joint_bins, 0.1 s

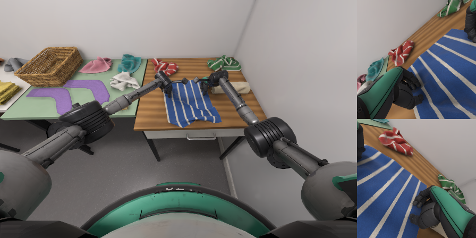R joints 49 9 -27 49 18 -50 10, 684 -161 816, 4 0 -100, 99 10 4, 22, tips 15 28 125, 21 65 125, 4 66 125, -13 65 121, -27 68 109. L joints 61 9 -68 50 26 -53 52, 664 57 816, 4 0 -100, -100 -4 -4, 20, tips 15 -29 125, 21 -64 126, 4 -64 126, -13 -64 122, -28 -66 109. Torso joints 303. Base. Head 0 52. Camera 103 0 1348, 57 0 -82, 0 -100 0

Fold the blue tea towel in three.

128 128 128 128 128 128 128 50 128 128 127 128 129 128 128 129 128 128 125 128 128 125 128 128 128 128 128 128 128 128 36 129 123 127 128 131 128 128 130 128 128 131 128 128 131 128 128 128 128 128 128 128
